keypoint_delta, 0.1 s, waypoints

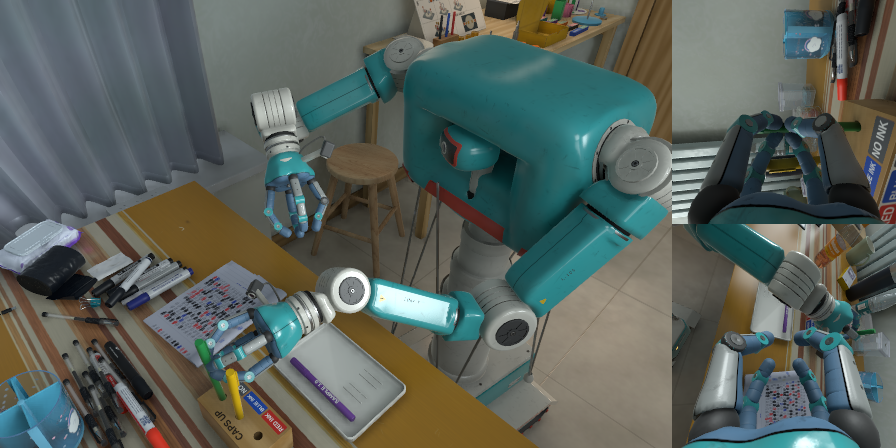R -58 493 624, 24 65 -72, -95 1 -30, 34, tips 0 -24 123, 24 0 123, 0 24 123, -24 0 123. L -165 549 396, -83 10 -55, -33 71 62, 8, tips 0 11 120, 12 0 121, 0 -11 122, -11 0 122. Base. Camera 680, 0 61 79, 100 0 0

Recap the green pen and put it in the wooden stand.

R500500500499501500499502500i500500500m500501500r499500499 L504518503502495496497506506t500475480i462500463m500537463r537500462 B500500500
